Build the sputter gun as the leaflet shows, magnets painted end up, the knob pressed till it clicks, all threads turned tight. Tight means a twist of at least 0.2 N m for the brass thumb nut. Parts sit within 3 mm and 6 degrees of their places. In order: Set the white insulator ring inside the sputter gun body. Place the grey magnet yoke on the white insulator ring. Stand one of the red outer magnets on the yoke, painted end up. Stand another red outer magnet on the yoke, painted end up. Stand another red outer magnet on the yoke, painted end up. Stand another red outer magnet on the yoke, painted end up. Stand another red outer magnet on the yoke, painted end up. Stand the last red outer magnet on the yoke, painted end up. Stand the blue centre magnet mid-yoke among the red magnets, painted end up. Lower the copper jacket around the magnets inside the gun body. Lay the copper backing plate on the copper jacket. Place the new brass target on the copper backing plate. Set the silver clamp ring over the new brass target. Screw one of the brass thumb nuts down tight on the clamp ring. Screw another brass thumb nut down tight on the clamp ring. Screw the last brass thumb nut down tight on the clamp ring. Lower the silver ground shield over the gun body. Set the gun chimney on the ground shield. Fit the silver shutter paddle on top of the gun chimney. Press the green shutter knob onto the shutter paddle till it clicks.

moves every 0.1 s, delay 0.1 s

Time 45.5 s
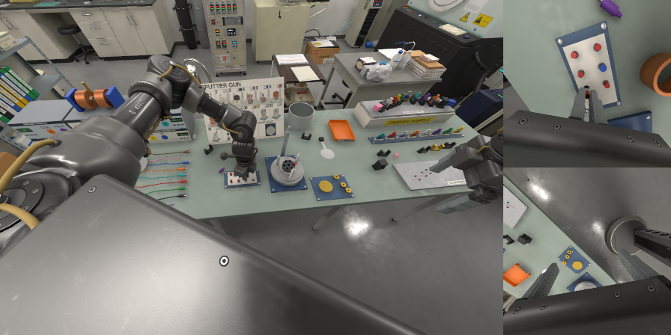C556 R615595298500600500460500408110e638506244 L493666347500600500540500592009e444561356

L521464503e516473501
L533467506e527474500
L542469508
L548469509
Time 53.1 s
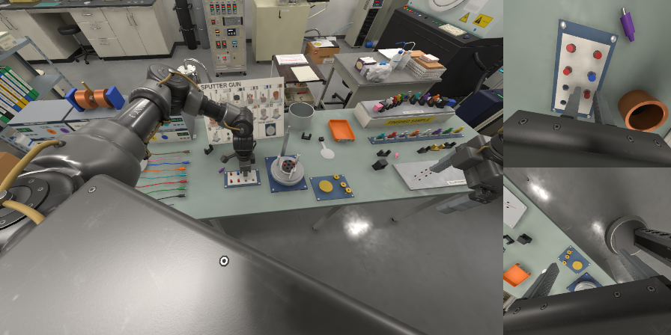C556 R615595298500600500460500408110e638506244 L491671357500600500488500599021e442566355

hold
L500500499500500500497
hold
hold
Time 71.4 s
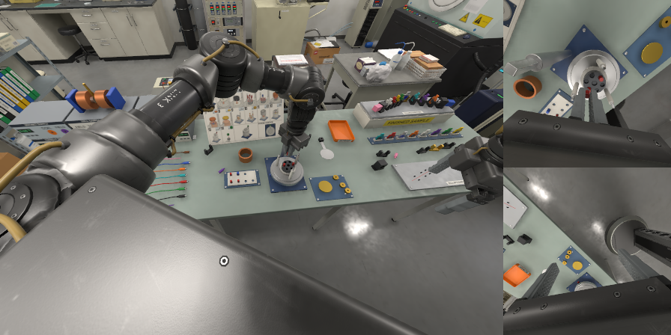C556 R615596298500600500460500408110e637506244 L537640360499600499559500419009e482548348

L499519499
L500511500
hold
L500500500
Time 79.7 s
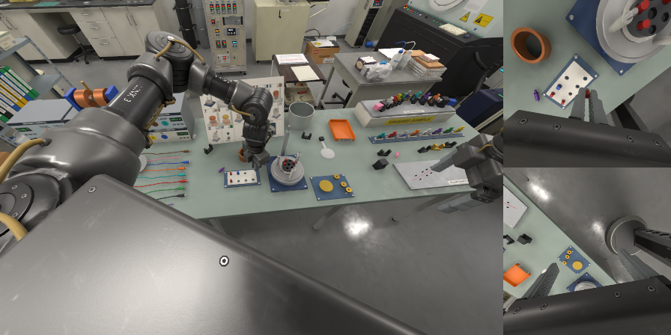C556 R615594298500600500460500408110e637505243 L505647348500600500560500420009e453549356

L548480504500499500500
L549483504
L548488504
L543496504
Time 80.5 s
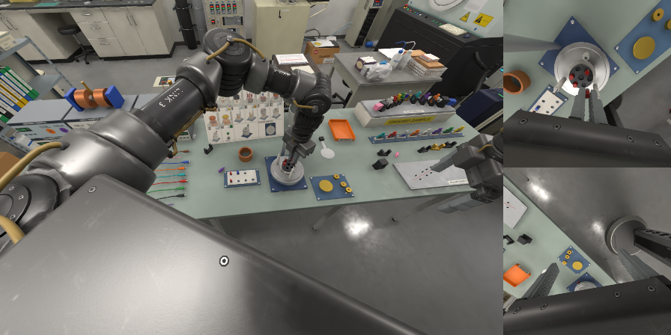C556 R615594298500600500460500408110e637505243 L540638352499600499560500420009e485546346

L502517501
L500510501
L500503500
hold
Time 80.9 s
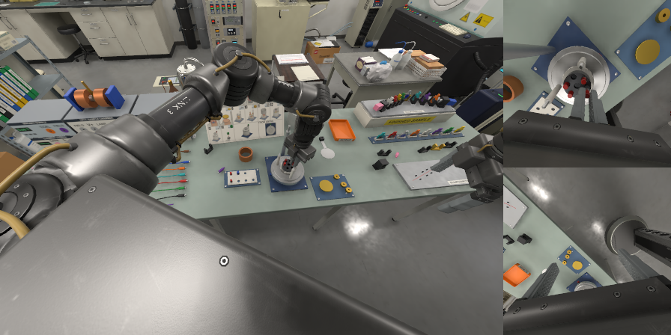C556 R615594298500600500460500408110e637505243 L543646352500600500560500420009e488551345

hold
hold
hold
hold
L500501500
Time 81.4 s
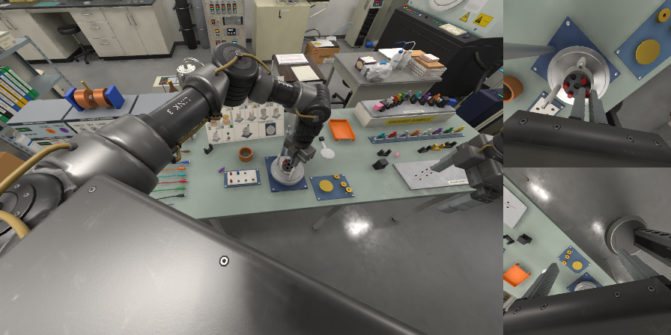C556 R615594298500600500460500408110e637505243 L543646352500600500560500420009e488551345

L499503500
L499505500
L499505500
L500505500
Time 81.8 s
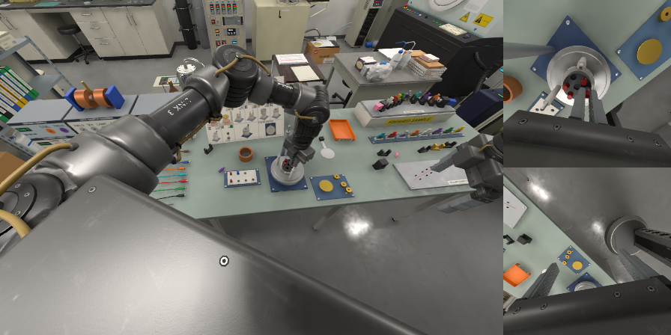C556 R615594298500600500460500408110e637505243 L543648352500600500560500420009e488552345

L500505500
L500504500
L500504500
L500504500
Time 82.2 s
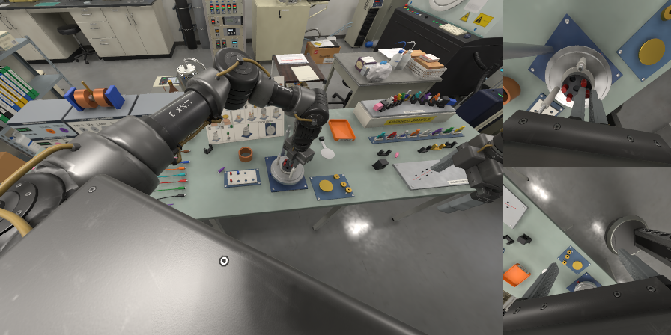C556 R615594298500600500460500408110e637505243 L543649352500600500560500420009e488554345

L500504500
hold
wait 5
L500501500500500500506
hold
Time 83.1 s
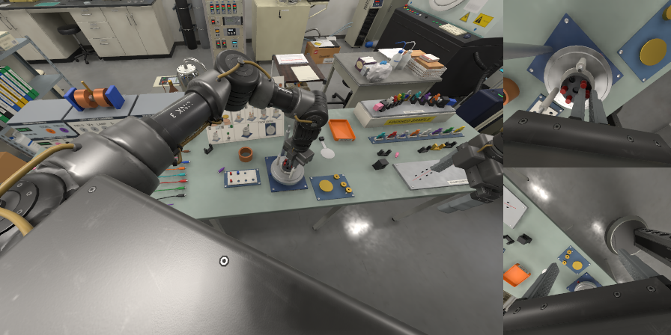C556 R615594298500600500460500408110e637505243 L543651352500600500560500420009e488554345

L500500500
hold
hold
hold
L499490500
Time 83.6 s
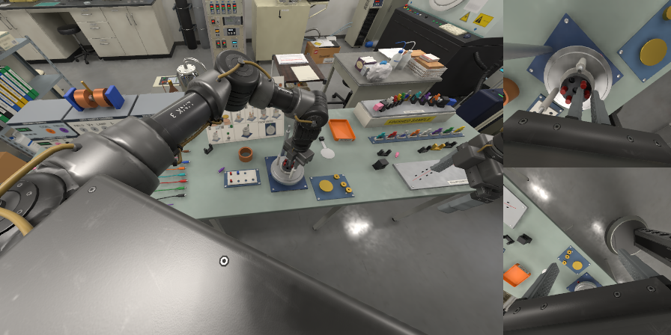C556 R615594298500600500460500408110e637505243 L543651352500600500560500420015e488555345

L499480500
L500471500
L499466499
L493466498500501500500
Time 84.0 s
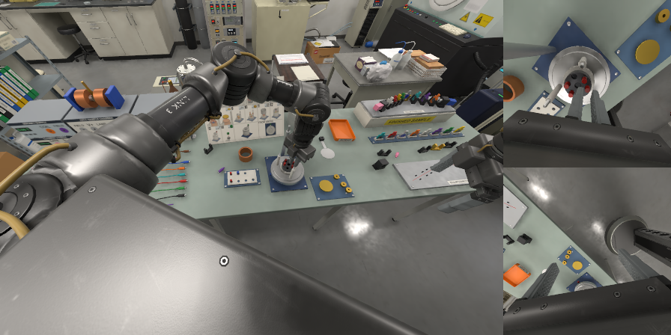C556 R615594298500600500460500408110e637505243 L543644352500600500560500420015e487550346

L483471498500503500509e481473507
L466484497500506500500
L452497496499508500500
L446510495499511501500
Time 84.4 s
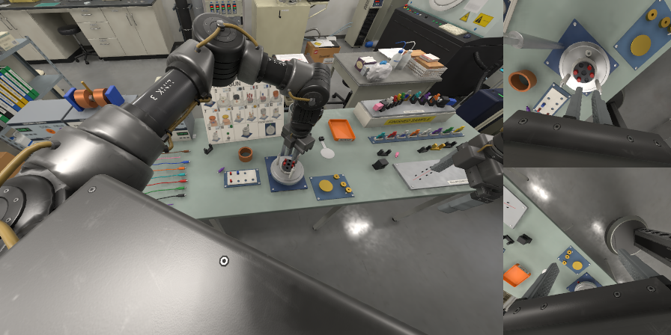C556 R615594298500600500460500408110e637505244 L536632351500600501557501418024e479540349

L446518496500513501500
L448525495500513500500
L450527495499512500500
L451528495499512501500e462515506
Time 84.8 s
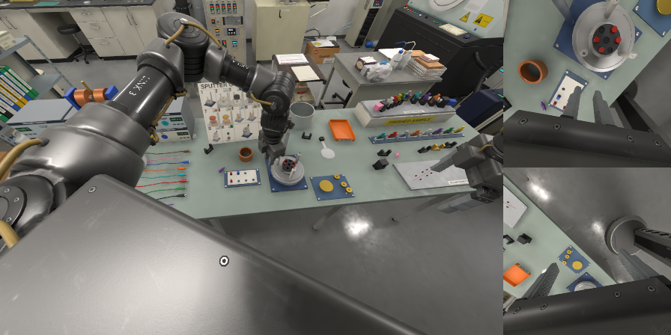C556 R615594298500600500460500408110e638505243 L514639349500600501542500409024e460542355

L451528495500512500500e461514504
L450528495500511500500e460516502
L450528495500511500500e458517501
L455526495500511500500e462516498
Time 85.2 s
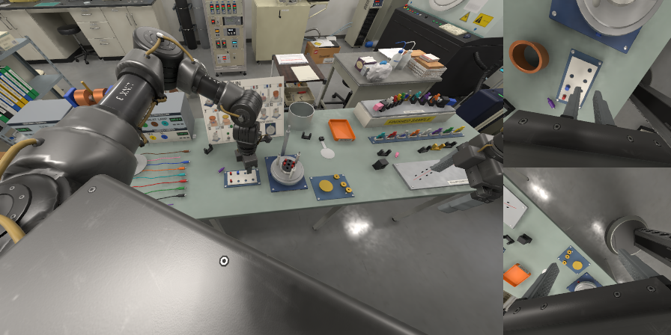C556 R615594298500600500460500408110e637505243 L493651347500600500525500403024e442549357

L461523496500511500500
L474521497
L486518499500502500500
L495511500
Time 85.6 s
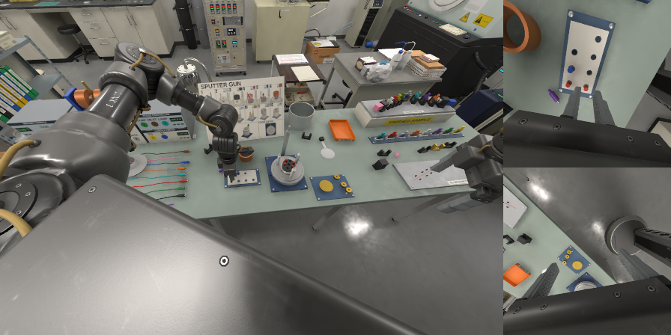C556 R615594298500600500460500408110e638505243 L477661345500600500512500401024e429555355

L499503500
hold
hold
hold
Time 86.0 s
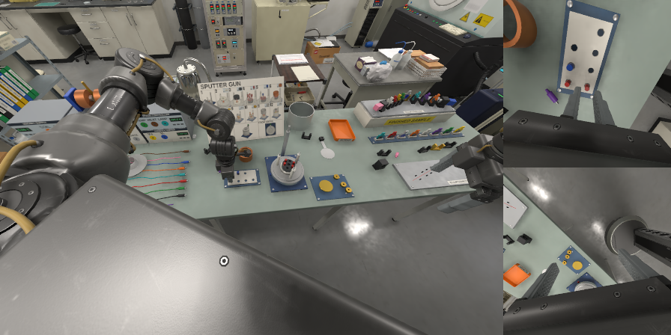C556 R615594298500600500460500408110e637505243 L475664345500600500512500401024e427557355

hold
hold
L500507500
L500513500
L500516500
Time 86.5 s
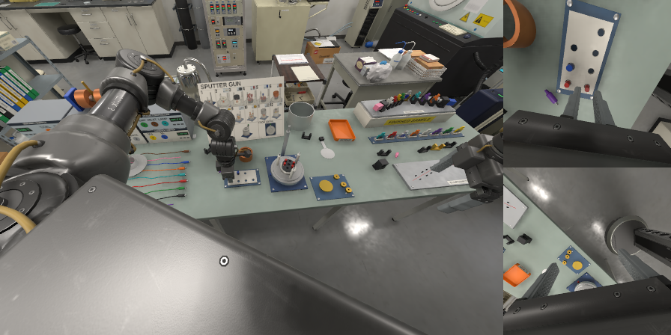C556 R615594298500600500460500408110e637505244 L475666345500600500512500401024e428558355

L500514501
L500509500
hold
hold
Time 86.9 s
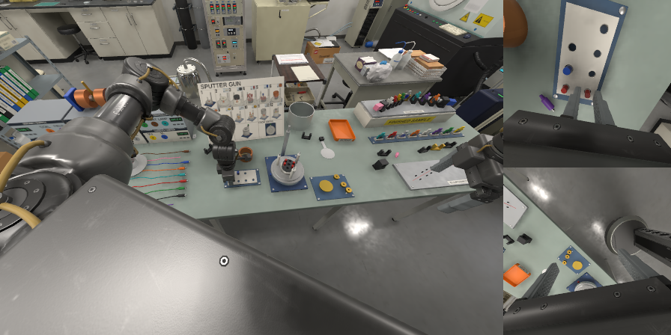C556 R615594298500600500460500408110e637505243 L475670345500600500512500401024e428562355

L500500499500500500484
L500500500
hold
hold
hold
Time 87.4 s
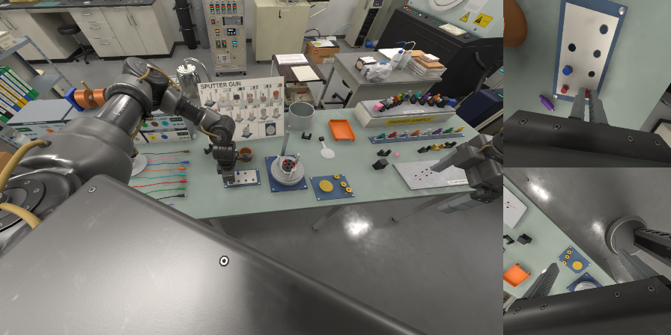C556 R615594298500600500460500408110e637505243 L475670345500600500512500401009e429562355

hold
L500500500500500500497
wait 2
L500491499
L501481499
L504470500
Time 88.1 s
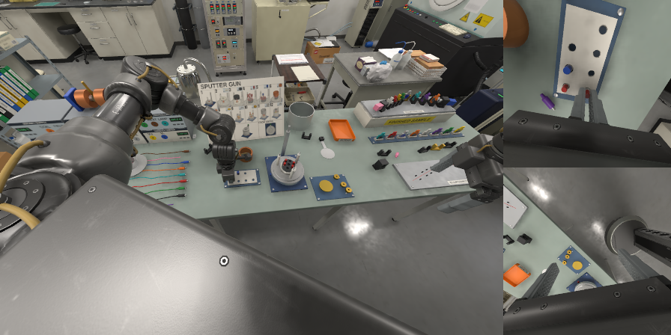C556 R615594298500600500460500408110e637505243 L475668345500600500512500401009e428562355

L509466501500501501500e506473503
L521469502500505501500e520476504
L534476503500510500500e533480503
L545482504500512500500e542486502
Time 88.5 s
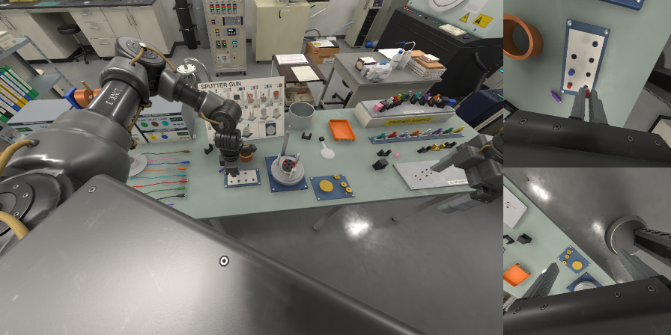C556 R615594298500600500460500408110e638505244 L482655345500600500507500400009e432552356

L552482505500512500500
L553483504500512500500
L552484504500513500500
L553484504500515500500
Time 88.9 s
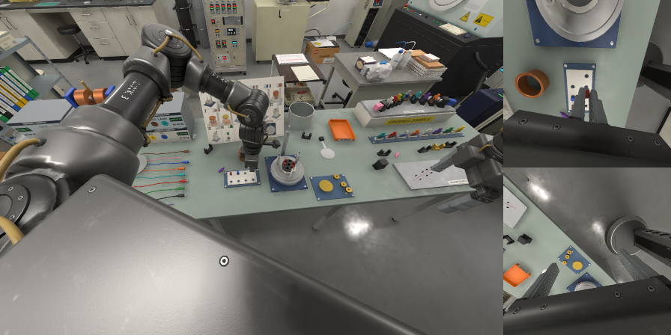C556 R615594298500600500460500408110e637505243 L500649347500600500491500400009e449546356

L553485505500515500500
L553488505500513500500
L551493505500510500500
L543498504500508500500
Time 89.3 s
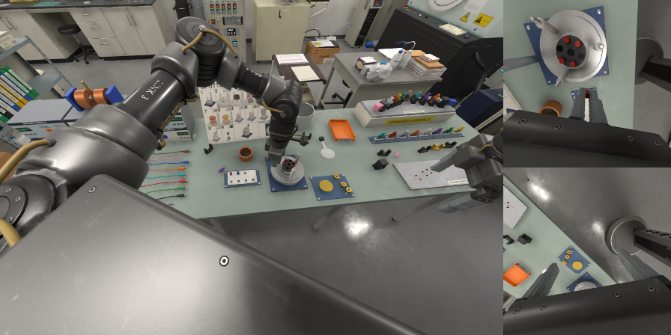C556 R615594298500600500460500408110e637505243 L523643350499600500471500404009e470543352

L533503502500508499500
L520509501
L509513501
L503509501501500500500
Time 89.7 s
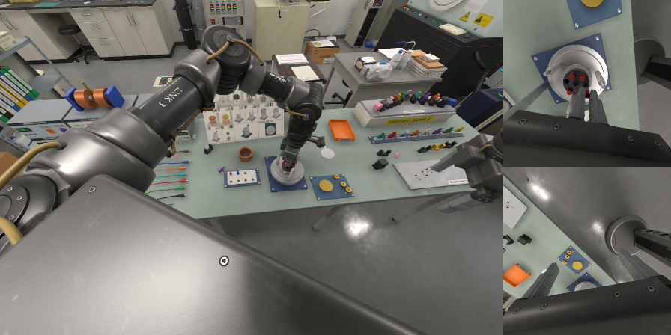C556 R615594298500600500460500408110e637505244 L537644351500600500461499408009e483545347

hold
L500500500
hold
hold
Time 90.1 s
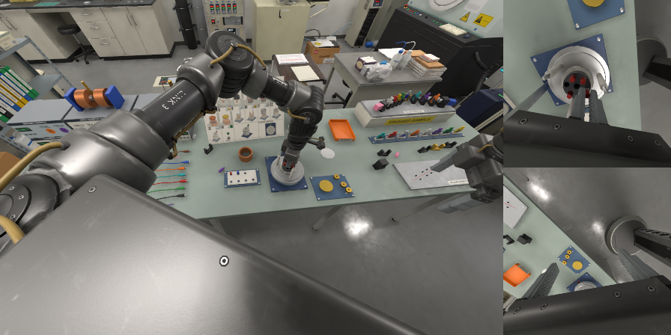C556 R615594298500600500460500408110e637505243 L538646351499600500461500408009e485547347

hold
hold
L500501501
L499503501
L499504500
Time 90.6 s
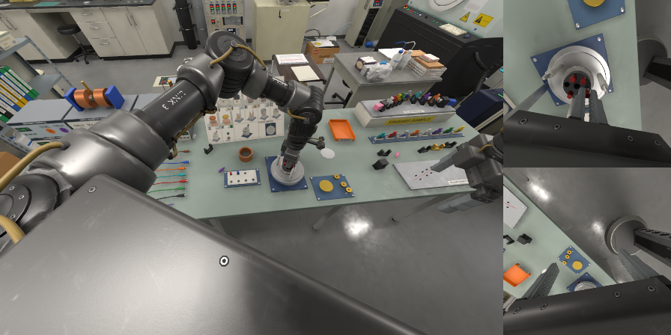C556 R615594298500600500460500408110e637505243 L538647351500600500461500408009e485547347

L499504500
L500505501
L500505500
L500505500
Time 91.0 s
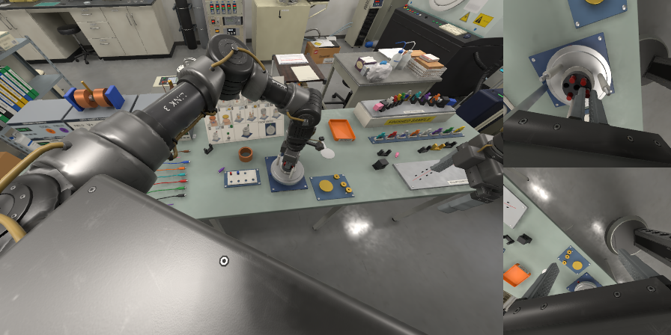C556 R615594298500600500460500408110e637505243 L538649352500600500461500408009e485548347

L500505500
L500505500
L500503500
L499502500
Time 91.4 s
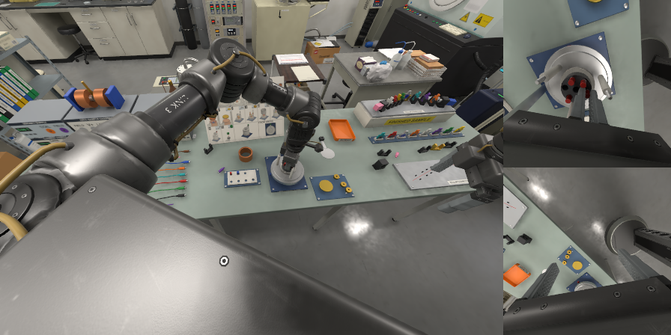C556 R615594298500600500460500408110e637505243 L538651352499600500461500408009e485550347

hold
hold
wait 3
L500501500500500500506
L500500500
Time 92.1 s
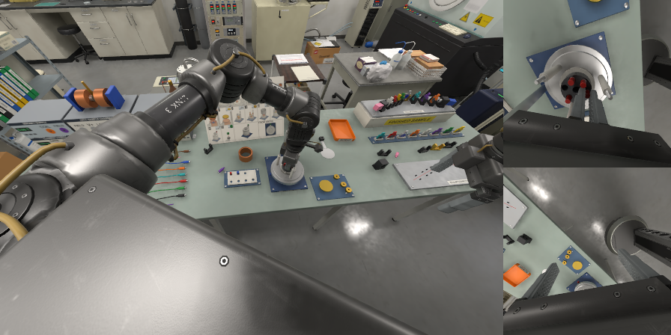C556 R615594298500600500460500408110e637505243 L538651352500600500461500408009e485550347

hold
hold
hold
hold
L500490499
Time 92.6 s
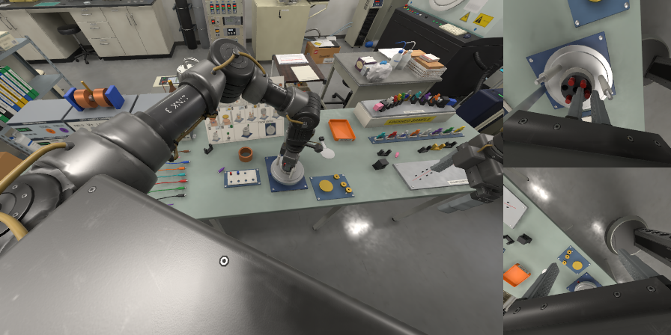C556 R615594298500600500460500408110e637505243 L538651352500600500461500408015e485550347

L499480500
L498472500
L494469500
L480475501500498500500
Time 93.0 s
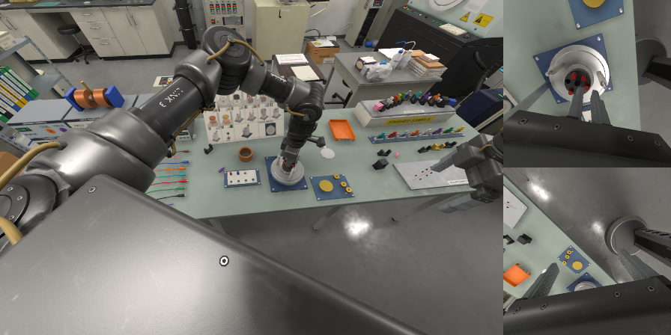C556 R615594298500600500460500408110e637505243 L537642351500600501461500408015e484545347

L464486503499496500500
L452500504499495500500
L447510504500495500510
L446519503500494500500e457507512
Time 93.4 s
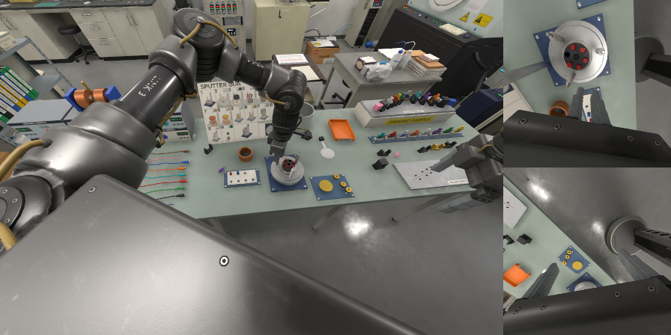C556 R615594298500600500460500408110e637505243 L522638352500600500466500406015e470540352

L449523503499494500500e457509510
L451524503499494500500e458515507
L450526502500494501500e458517505
L450525503500494500500
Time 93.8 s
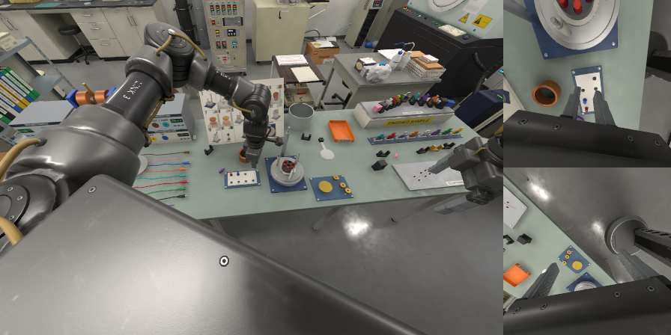C556 R615596298500600500460500408110e638506244 L500649353500600500475500403025e451546356

L450524503500494500500
L453523503500494500500
L459521503500495500500
L473519502500497500500e473518496
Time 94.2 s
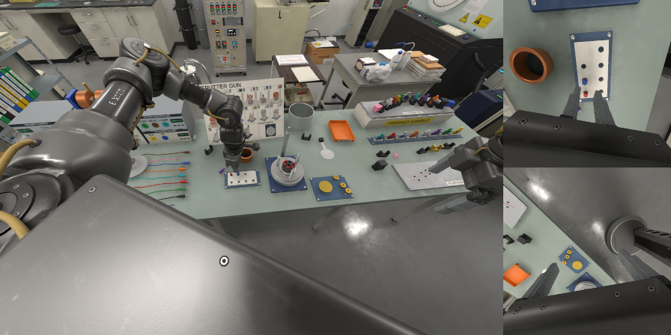C556 R615596298500600500460500408110e638506244 L480660355500600500483500401025e434552356

L486517500e485518497
L495510500e494514498
Le498506499
L500500500
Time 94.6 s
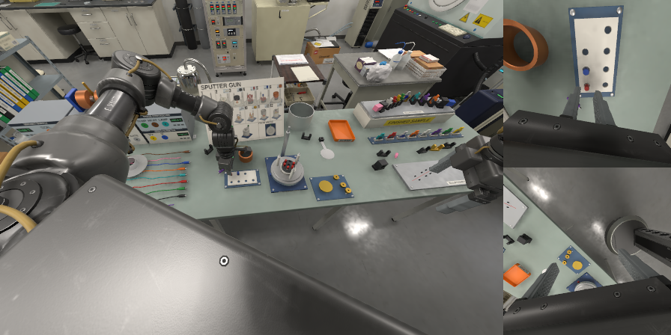C556 R615596298500600500460500408110e638506244 L474665355500600500485500401025e425559355

hold
hold
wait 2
L501507500
L501513500500499500500
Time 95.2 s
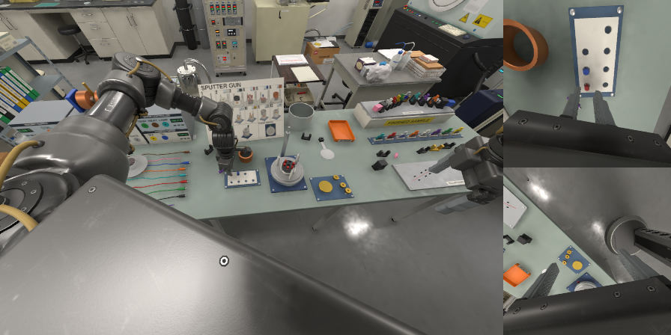C556 R615596298500600500460500408110e638506244 L474665355500600500485500401025e425559355

L500516500
L500514501
L499509500
L500503500
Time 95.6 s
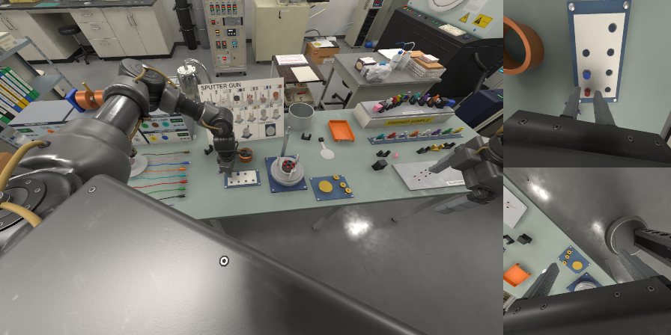C556 R615596298500600500460500408110e638506244 L474671355500600500486500401025e426563354

hold
L500500499500500500483
hold
L500500500
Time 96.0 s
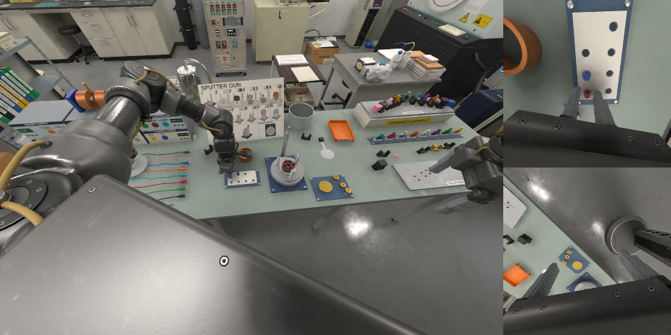C556 R615596298500600500460500408110e638506244 L474672355500600500486500401025e427564354

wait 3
L500500500500500500497
hold
hold
L500490500
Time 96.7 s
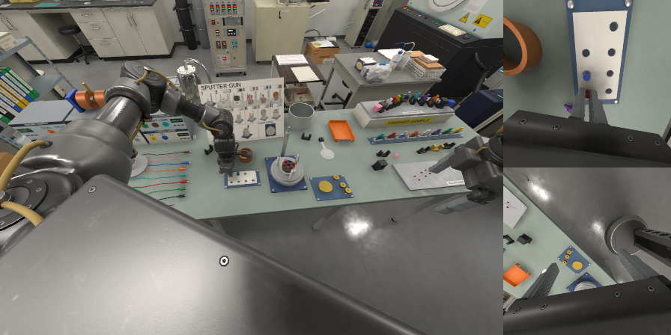C556 R615596298500600500460500408110e638506244 L474672355500600500486500401009e427564354

L501480500
L504469500
L509465499500501500500
L521466501500503500500e517476504
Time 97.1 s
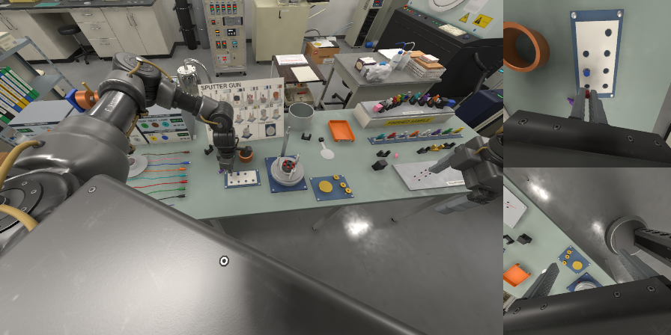C556 R615596298500600500460500408110e638506244 L475664355500600500486500401009e426559354

L533471502500504501500
L544474504500505501500
L549476504500506500500
L552475504500506500500
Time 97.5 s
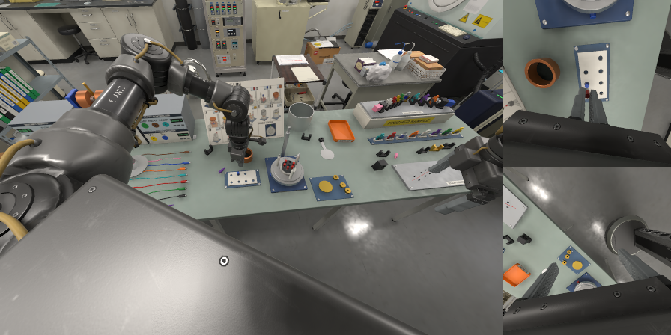C556 R615596298500600500460500408110e638506244 L490650356500600500479500402009e436551356

L551475504500505500500
L551475504500505500500
L551475503500506500500
L552479503500506500500
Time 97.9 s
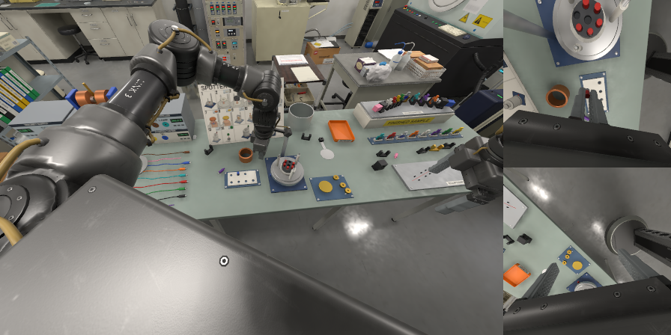C556 R615596298500600500460500408110e638506244 L509641358500600500472500404009e455545356

L553483504501506499500
L551491504501506499500
L546498504500505500500
L534508503500503500500
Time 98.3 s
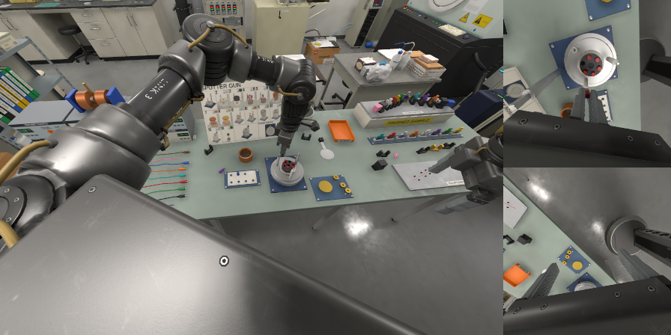C556 R615596298500600500460500408110e638506244 L534634360500600500463500407009e475541350

L522516502
L509522501
L503524501
L500523500500501500500
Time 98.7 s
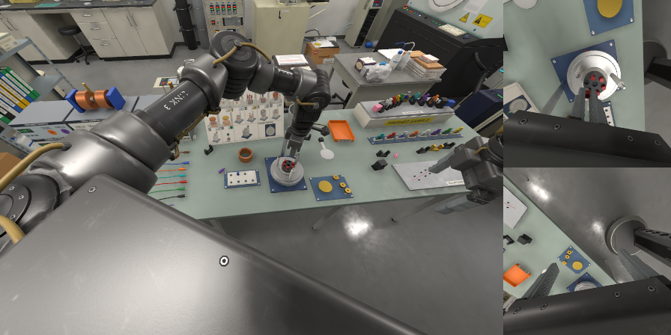C556 R615596298500600500460500408110e637506244 L542641361500600500462500408009e487546345

L500519500
L500511500
hold
hold
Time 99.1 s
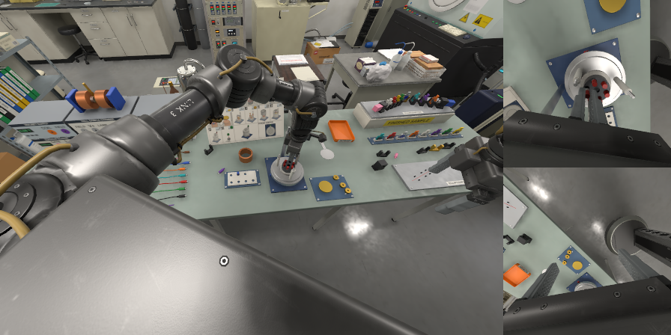C556 R615596298500600500460500408110e638506244 L542648361499600500461499408009e489552344

hold
L499500500
hold
hold
hold
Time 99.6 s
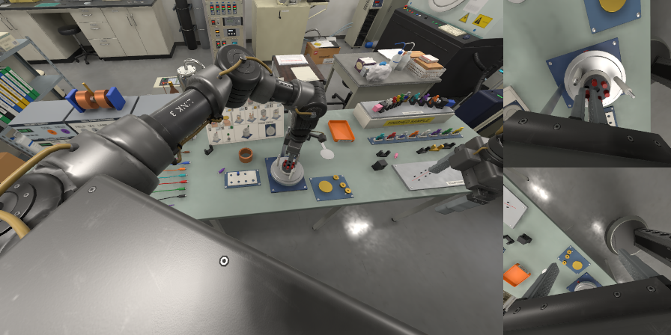C556 R615596298500600500460500408110e638506244 L542648361500600500461500408009e489552345

L500501500
L499503500
L499504500
L500505501
L500505501
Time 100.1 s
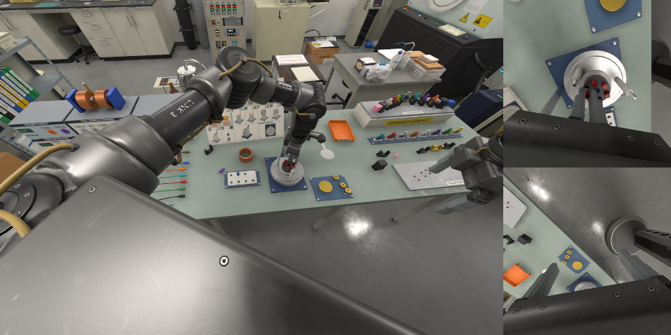C556 R615596298500600500460500408110e638506244 L542649361500600500461500408009e489553345

L500505500
L500505500
L500505499
L500505500
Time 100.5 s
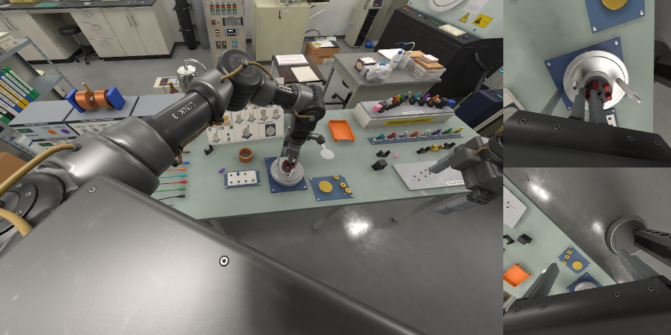C556 R615596298500600500460500408110e638506244 L542651361500600500461500408009e490554344

L500505500
hold
hold
hold
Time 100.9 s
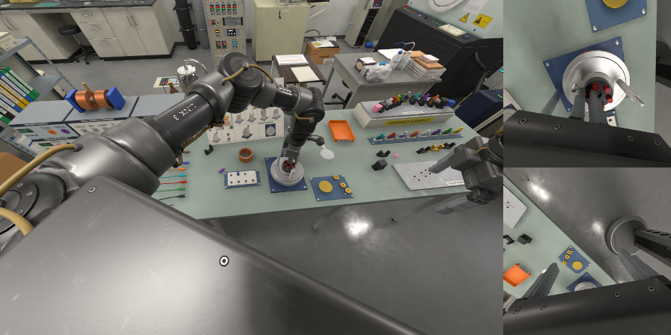C556 R615596298500600500460500408110e638506244 L542653361500600500461500408009e490555344

hold
hold
hold
L500500500500500500506
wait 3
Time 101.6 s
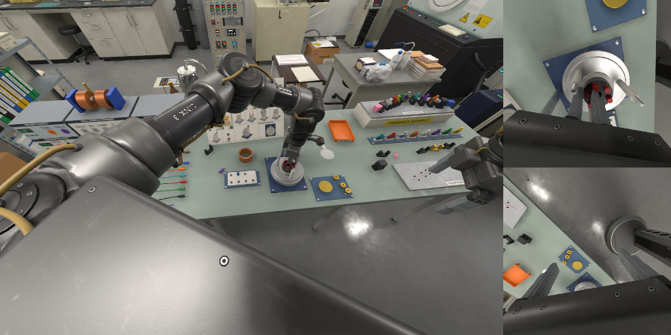C556 R615596298500600500460500408110e638506244 L542653361500600500461500408015e490555344

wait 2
L499492500
L499482500
L500473500
L500468500
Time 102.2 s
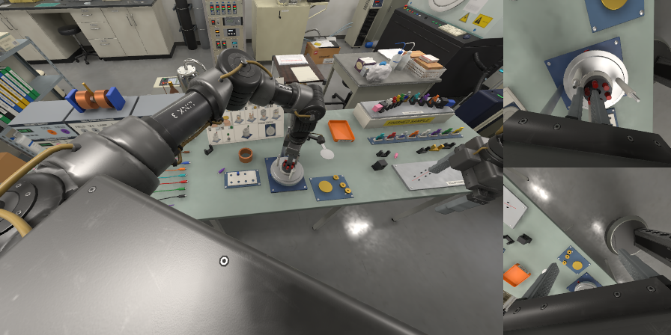C556 R615596298500600500460500408110e638506244 L542649361500600500461500408015e489553345

L496466500
L489470499500499500500
L474481498500497500500
L459494498500496500511e458489517
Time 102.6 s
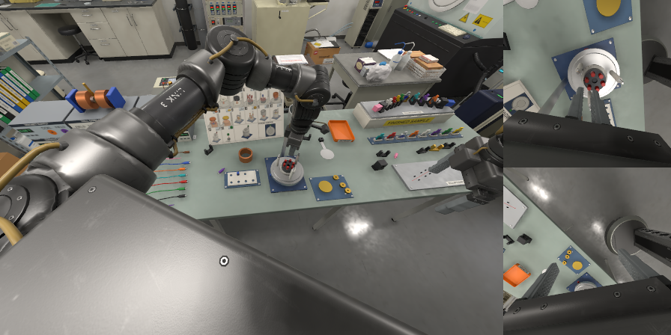C556 R615596298500600500460500408110e638506244 L540636361500600500461500408015e485543347

L451507497499495500500e455499517
L451517497499494500500e456508515
L453524497500493500500e457514513
L455528496500494500500e460516510
